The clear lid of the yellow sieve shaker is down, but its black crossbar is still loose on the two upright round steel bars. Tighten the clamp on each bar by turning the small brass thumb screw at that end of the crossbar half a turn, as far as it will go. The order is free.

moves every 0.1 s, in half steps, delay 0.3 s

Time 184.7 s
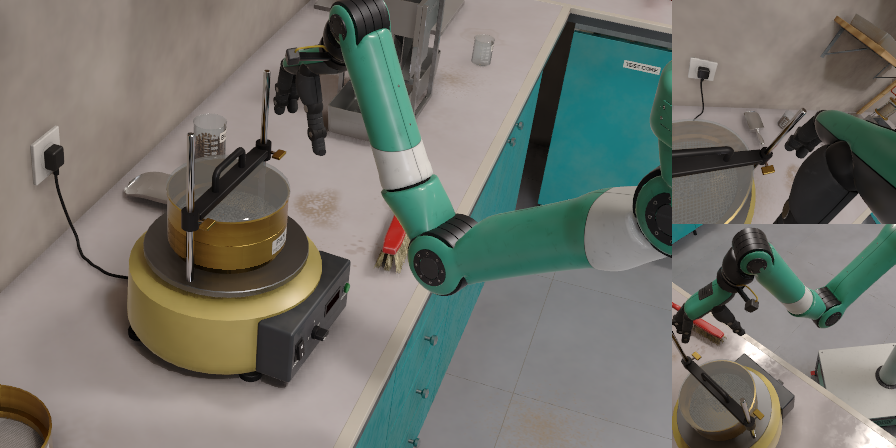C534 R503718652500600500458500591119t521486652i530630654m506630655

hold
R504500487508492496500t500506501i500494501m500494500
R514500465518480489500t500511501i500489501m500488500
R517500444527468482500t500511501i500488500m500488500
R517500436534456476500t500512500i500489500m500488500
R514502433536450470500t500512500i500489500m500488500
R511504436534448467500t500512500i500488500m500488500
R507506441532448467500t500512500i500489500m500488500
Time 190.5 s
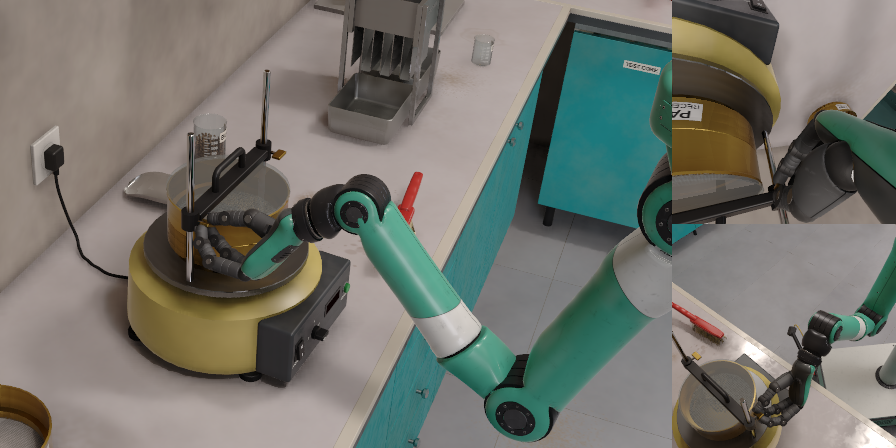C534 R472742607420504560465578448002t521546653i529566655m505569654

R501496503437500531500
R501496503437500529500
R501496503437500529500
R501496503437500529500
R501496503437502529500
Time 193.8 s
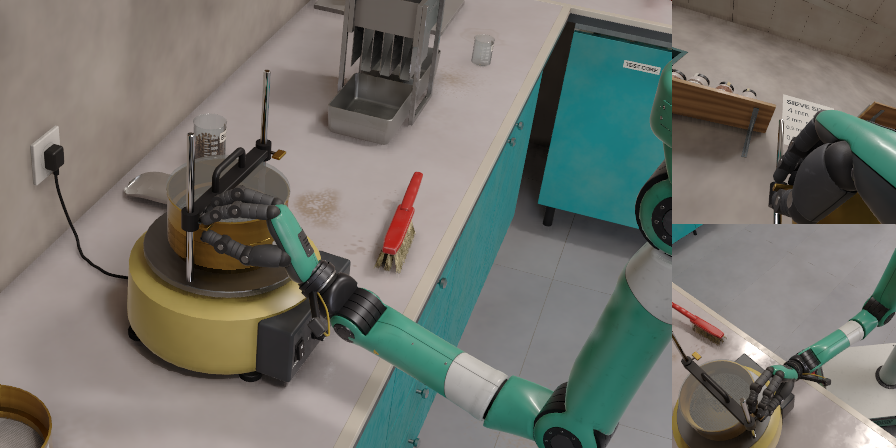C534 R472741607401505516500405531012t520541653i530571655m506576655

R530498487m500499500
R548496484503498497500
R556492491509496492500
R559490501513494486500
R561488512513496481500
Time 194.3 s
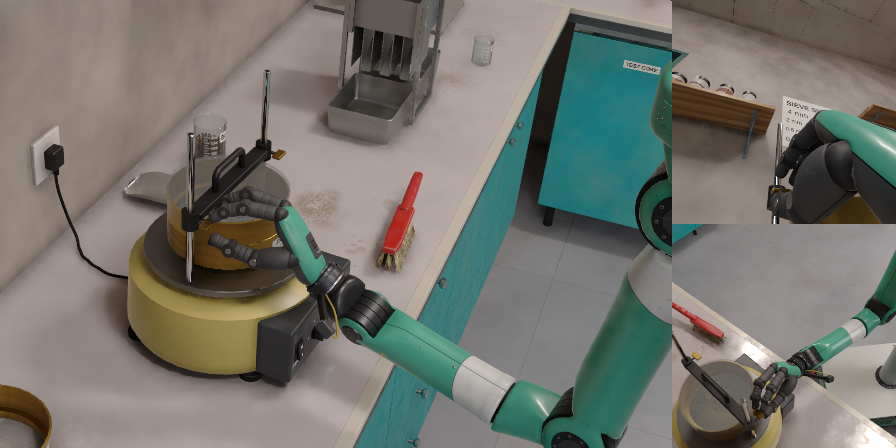C534 R477740605401505516500405530020t521538653i530578655m506578654

R561488521508504477500
R553490524501512477500
R545494528496516480500
R537496527492520487500
R531498525490524492500
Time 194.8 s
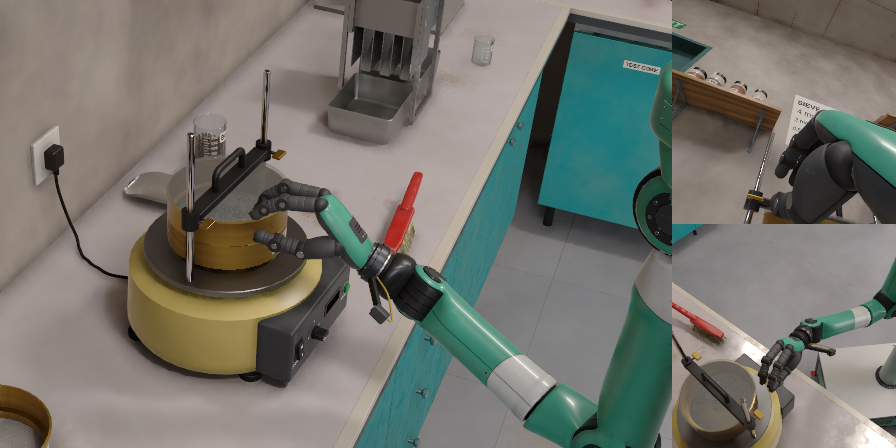C534 R492738607403518515486403521019t521538653i530578655m506578654

R528500524489526496500
R531500534484532509500
R538502544478542528500
R534510543483538530500
R521508530495524520500
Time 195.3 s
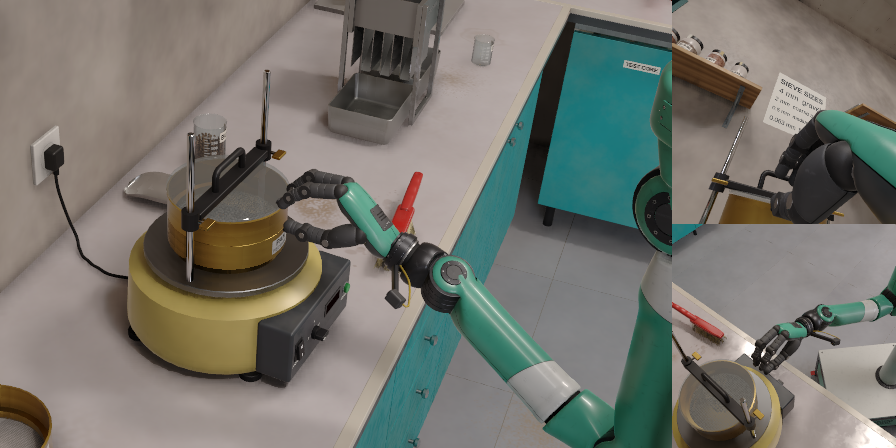C534 R503738617411531534481408534019t521538653i530578655m506578654

R514506522504514514500
R510506520506512513500
R510504520506512513500
R512504527509510510500
R513506536517506506500
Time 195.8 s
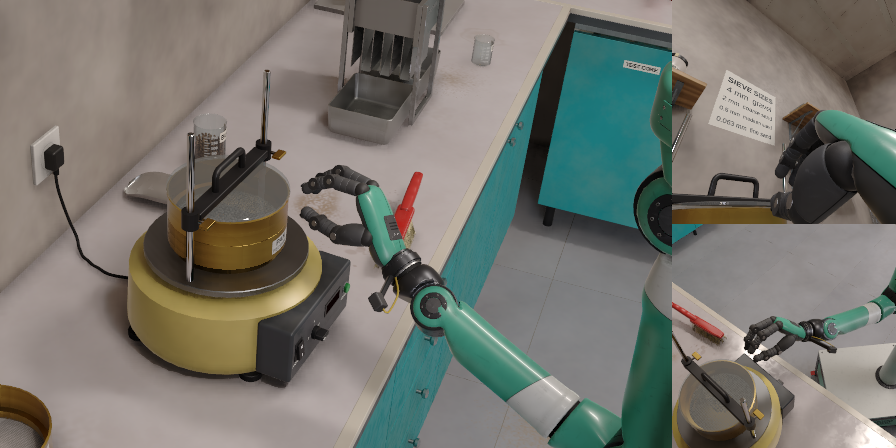C534 R511738627417515553510410542019t521538653i530578655m506578654

R512506540523504501500
R509504543525498496500
R507502547524494491500
R507502549523490489500
R505502548520488484500
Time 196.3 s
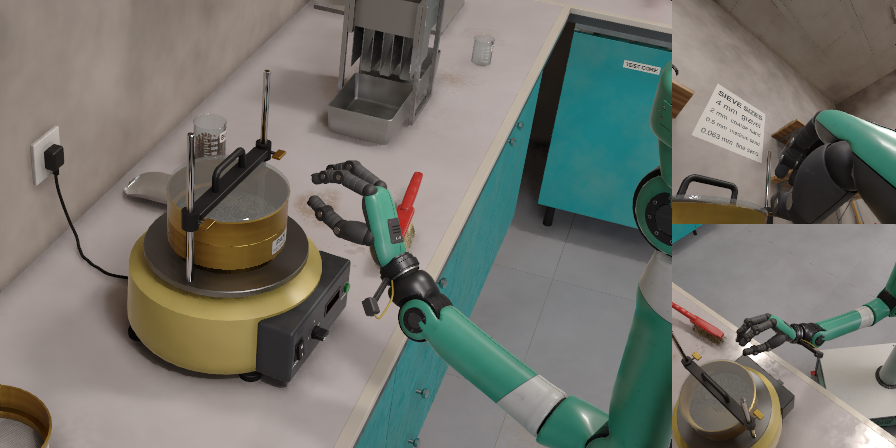C534 R513739635420503560519406530019t521538653i530578655m506578654

R504498550516486478500
R504496550511486474500
R502498543506488475500
R504498533505490480500
R502500520502494488500
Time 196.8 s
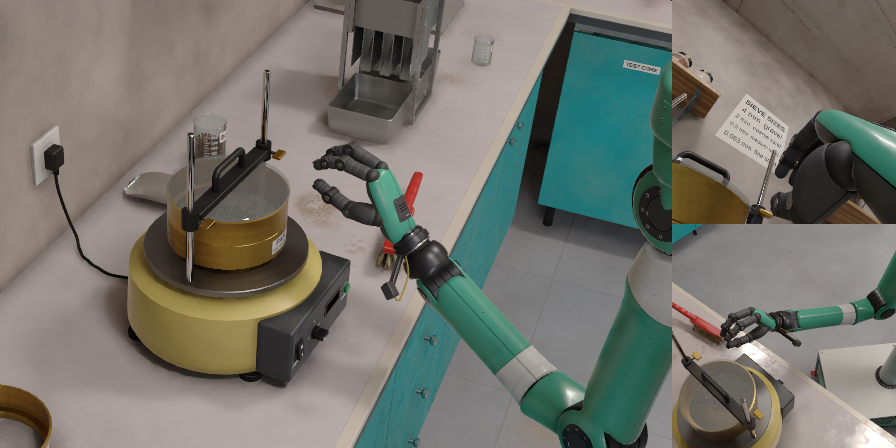C534 R515739649414503551502400509019t521538653i530578655m506578654

hold
hold
R470502513
R442504527
R434504533
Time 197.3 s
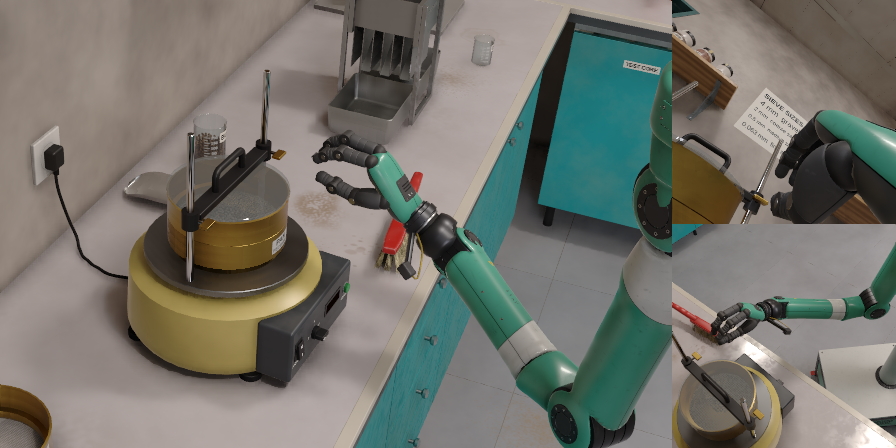C534 R515739655412512545489401506019t521538653i530578655m506578654

R440504528t500503500i500497500m500497500
R452502522t500504499i499497499m500499500
R468500514t500503500i500498500m500498500
R484500509t500505500i500495500m500495500
R492500504i500496500
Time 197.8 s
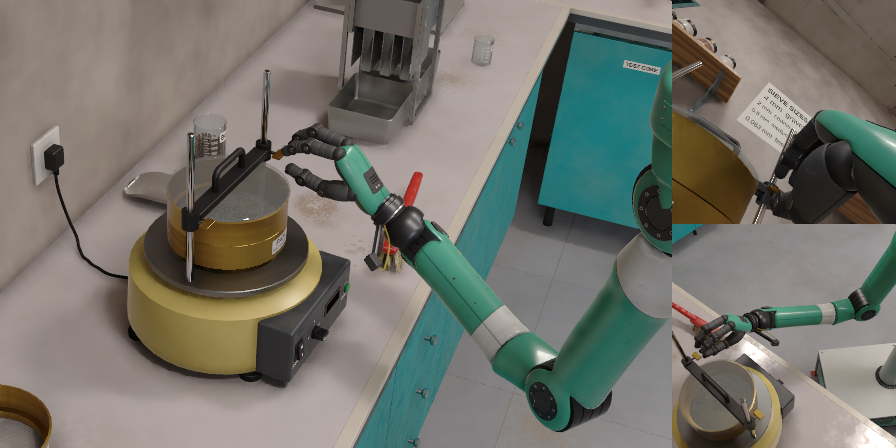C534 R500740662412512545489401506017t521539653i530576655m506576654

Rt500505500i500495500m500495500
R498500499t500505500i500495500m500495500
Rt500499500i500495500m500495500
Rt500501499i500499499m500499499
R500500500497500501500t501508497i500496498m500499498
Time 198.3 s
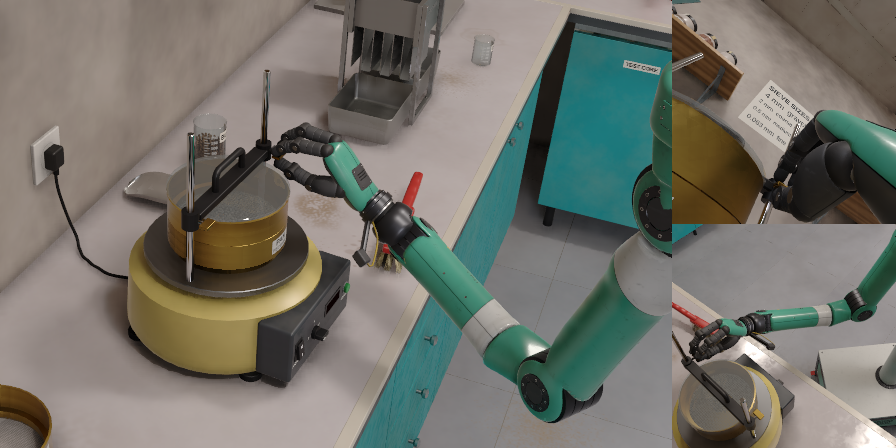C534 R497740663412512546489401506005t521545653i530570655m506571655

R499502502487500506500t502515495i499493497m500497498
R500500500475500511500t502517495i499490497m501495498
R502498501458500519500
R501498503443500525500i500491496
R501498503438500527500m500494497
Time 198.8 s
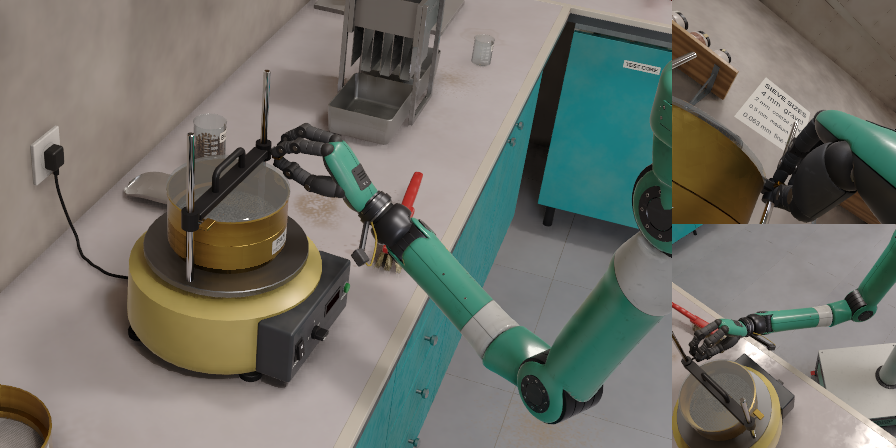C534 R497741663412512545491401510002t522546653i530569654m506570654

R501498503438500527500
R501498503438500527500
R501498503440500526500
R501500503443500525500
R501500503445500524500
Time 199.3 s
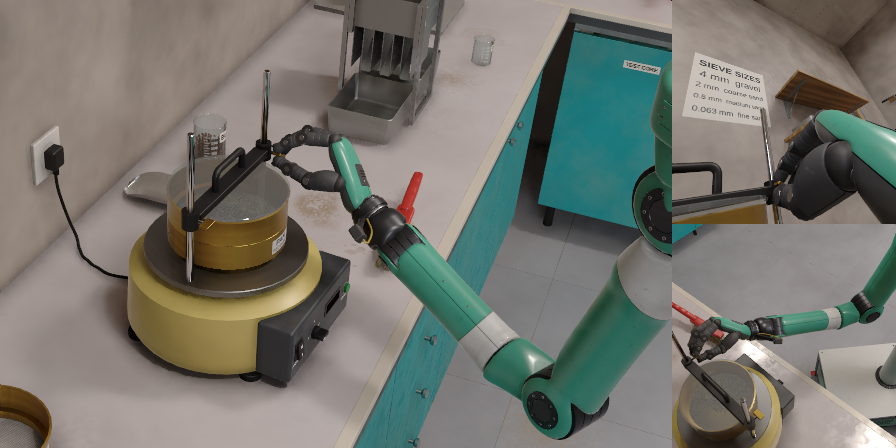C534 R497740664408514536513423562001t521547653i530569654m506570654

R501500503443502525500
R501500503439502526500
R501502503436500527500
R501502503435500529500
R501502503435502529500
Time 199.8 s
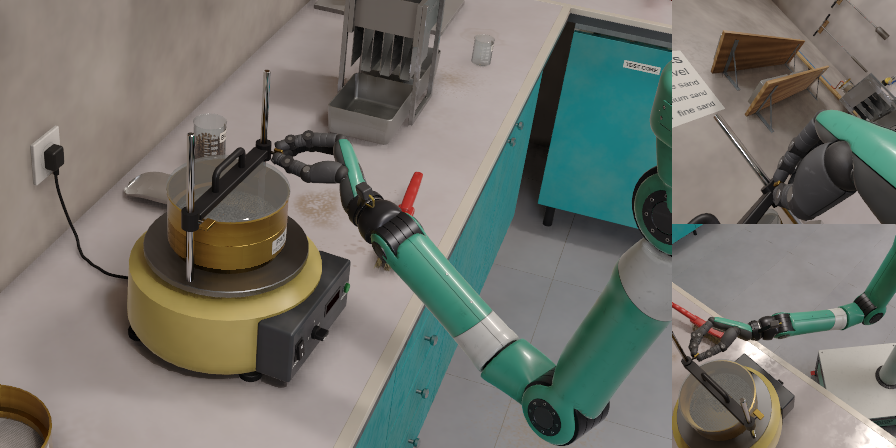C534 R497740664405509530527472592001t522548653i530569654m506570654

R501502503436502527500
R501502503436500527500
R500504500436500527500
R500504500436500527500
R500504500436498527500
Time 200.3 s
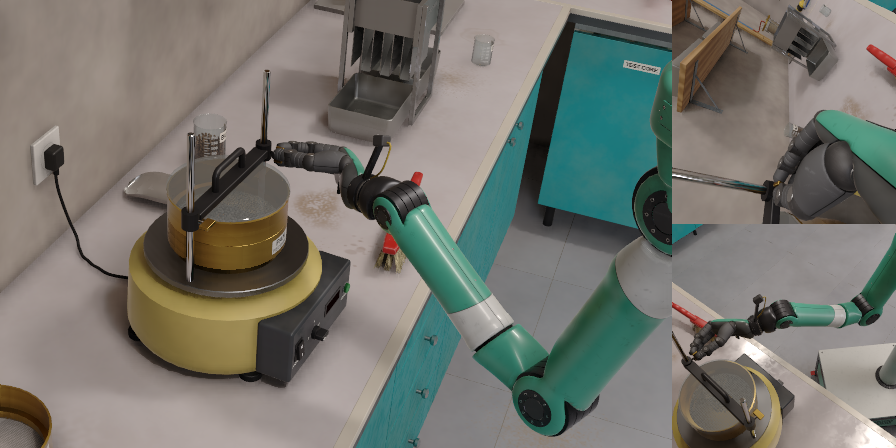C534 R497740665404502528527532591001t522548653i530569654m506570654

R500504500436498527500
R500504500436498527500
R500504500436498527500
R499504497436498527500
R499504497436500527500
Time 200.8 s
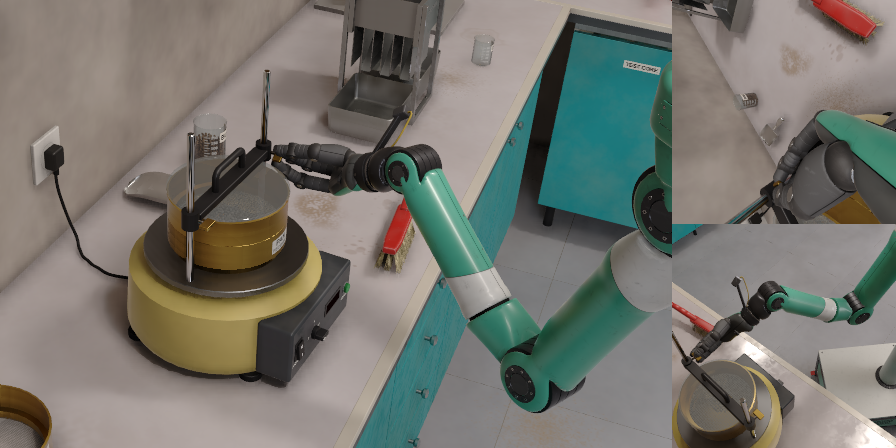C534 R497741665405492530508588547001t522548653i530569654m506570654

R499502497439498526500
R499502497452498522500
R499502497468498514500
R499500497483498507500t501516494i500494498m500492497
hold
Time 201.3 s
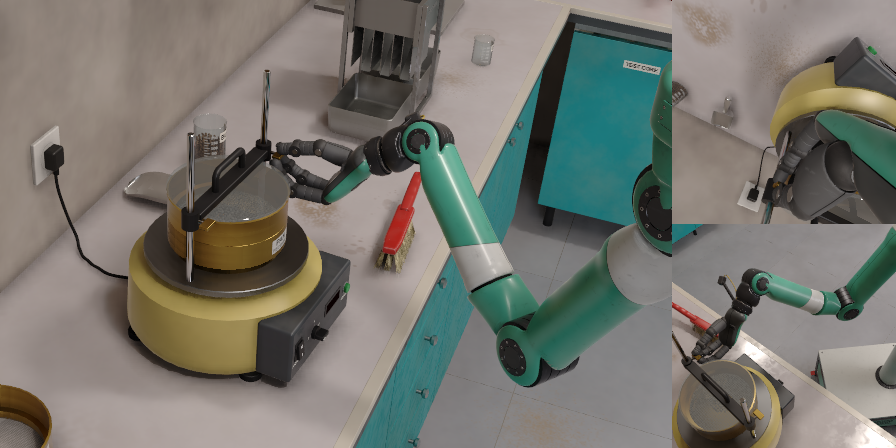C534 R497741665407488536483598490002t521547653i530567654m506571654

hold
Rt502513496i499497499m501493497
Rt500504499i500499500m500498499
Rt500499500i500501500m500501500
Rt500499500i500501500m500501500
Rt500499500i500502500m500502500
Rt500498500i500503500m500503500
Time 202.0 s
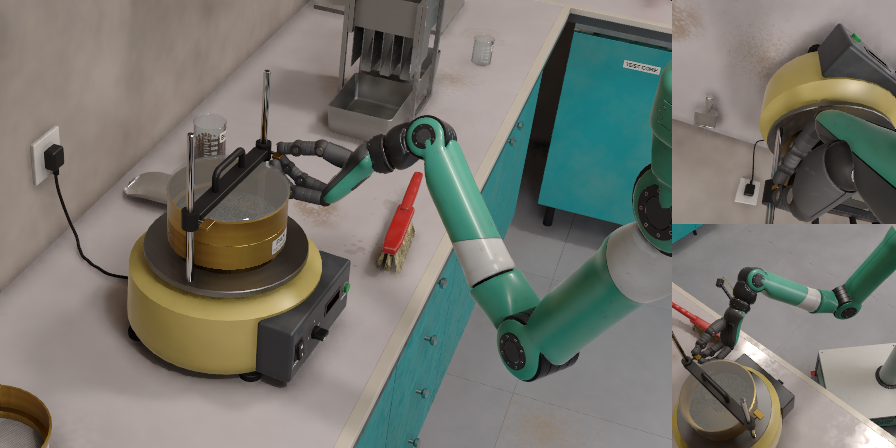C534 R497742665408488536479595478003t521545653i530566653m506572655

Rt500494500i500507500m500505500
Ri500507501
Rt501497500i500507501m500502500
hold
R504500499
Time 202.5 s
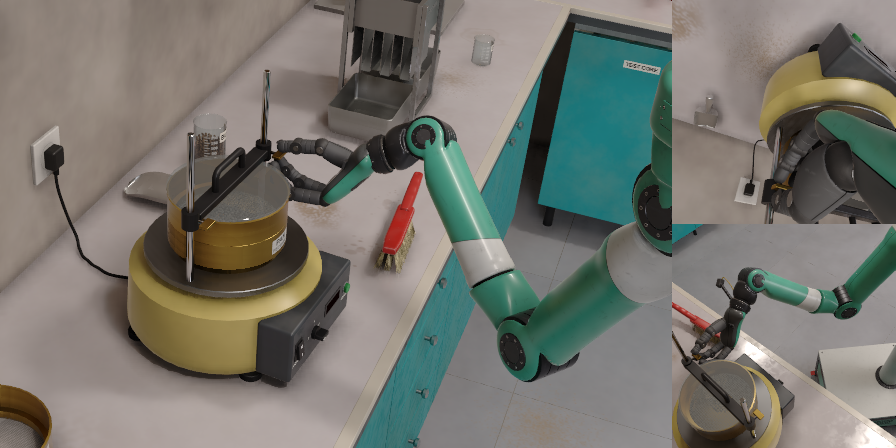C534 R497742665408488536479595479014t521540654i530571653m506577655

R522500493
R542500481t500499500i500503501m500502500
R567502470t500493500i500508501m500507500
R584506465t500499500i500502500m500501500
R591506461t500495500i500505500m500505500
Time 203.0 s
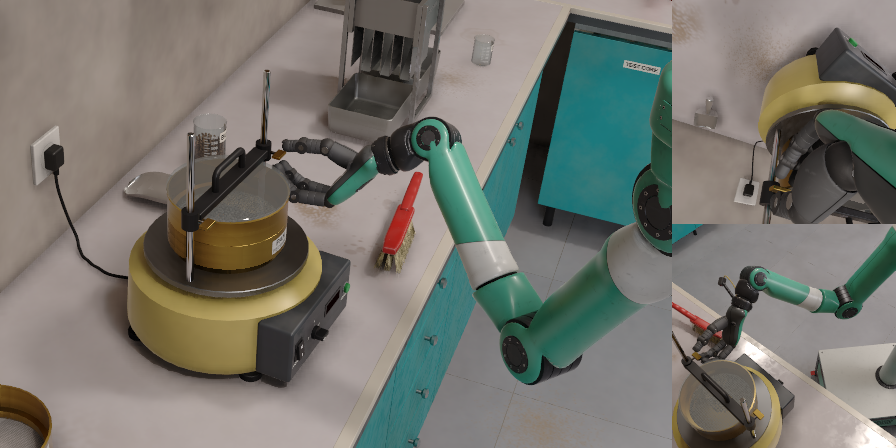C534 R501742663408488536479595479019t521538654i530577654m506578655

R587504462t500491500i500509500m500509500
R570502469t500485500i500515500m500515500
R550502477
R527500488
hold
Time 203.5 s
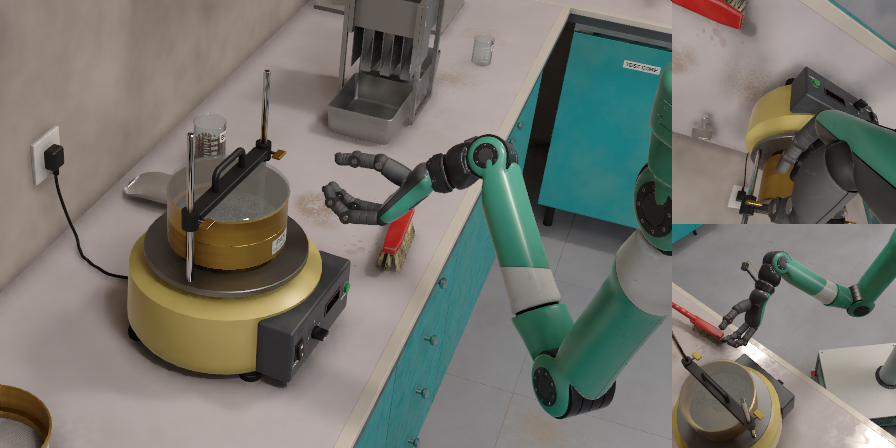C534 R524743654408488537479595479038t521529654i530588655m505588655

hold
hold
R500500500
hold
hold
R500500500498500499500
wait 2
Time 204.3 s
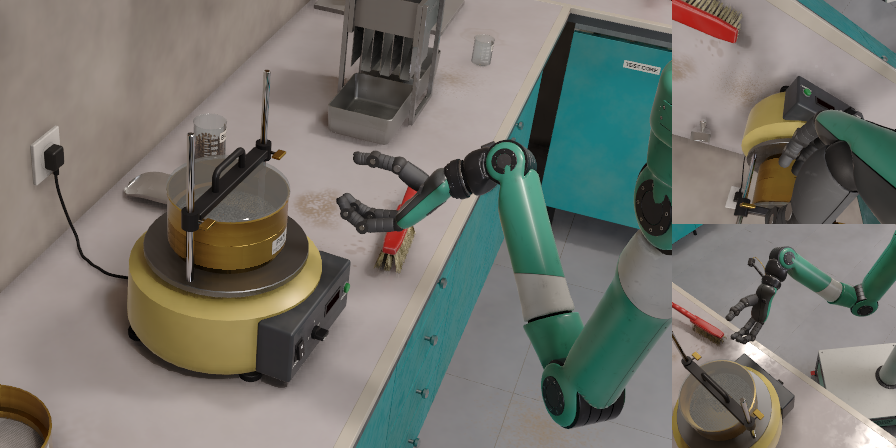C534 R528743652408488536479595479056t521520654i530596655m505596655

hold
hold
hold
hold
hold
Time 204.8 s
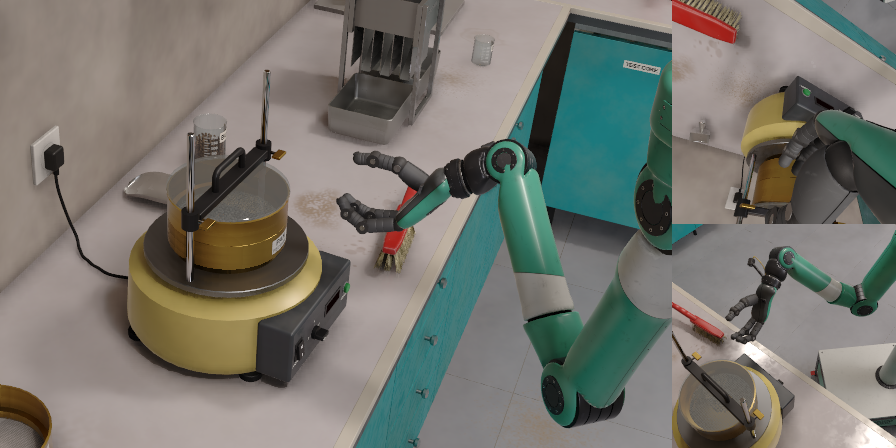C534 R528743652408488536479595478056t521520654i530596655m505596655

hold
hold
hold
hold
hold
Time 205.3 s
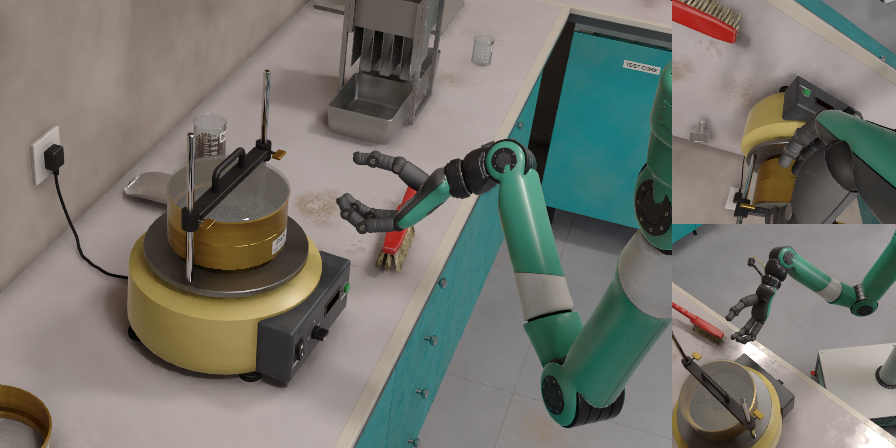C534 R528743652408488536479595478056t521520654i530596655m505596655

done
